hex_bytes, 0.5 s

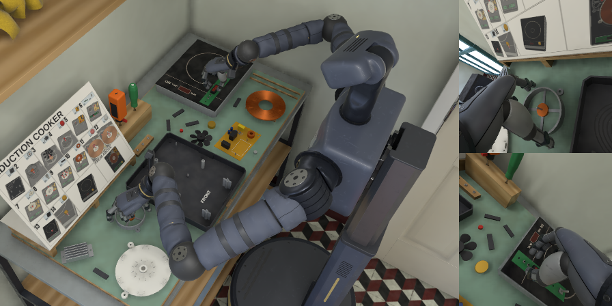R 50 1291 1303, 0 100 0, -93 0 37, 24, tips 15 27 125, 23 67 125, 7 67 126, -10 40 66, -22 39 59. L -200 1392 821, 1 100 -1, 96 0 28, 96, tips 15 12 123, 24 -106 124, 6 -107 125, -10 -40 66, -22 -39 59. Base. Camera 2253, 7 79 61, 100 -8 0

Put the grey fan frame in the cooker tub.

800800800800800800BFF8008008008008008008008008008008008008008008008017FD86A81680D7FF0ED7FF78580D80183A80B801839804800800800800800800800800800
